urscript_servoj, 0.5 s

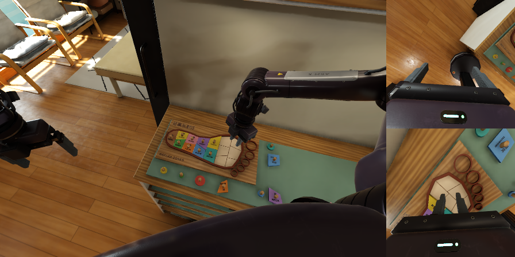R joints 90 60 -113 105 -68 -6 28, 431 -293 77, 0 0 -100, -96 -27 0, 26. L joints 136 55 -136 115 -75 20 142, 435 288 256, 0 0 -100, 0 -100 0, 110. Torso joints 798. Base. Camera 125 -21 679, 56 -17 -81, -29 -96 0
servoj([1.5736, 1.0472, -1.9735, 1.8383, -1.1799, -0.1062, 0.4924]) # right
rq_move(196) # right
servoj([2.3749, 0.9632, -2.3665, 2.0082, -1.3019, 0.3428, 2.4855]) # left
rq_move(0) # left
set_torso([0.798])
set_base([0.000, 0.000, 0.0000])

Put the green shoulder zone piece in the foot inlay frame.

servoj([1.6044, 1.4464, -1.9874, 1.9231, -1.2019, -0.1257, 0.0769]) # right
servoj([2.3727, 0.9602, -2.3665, 2.0052, -1.3009, 0.3431, 2.4852]) # left
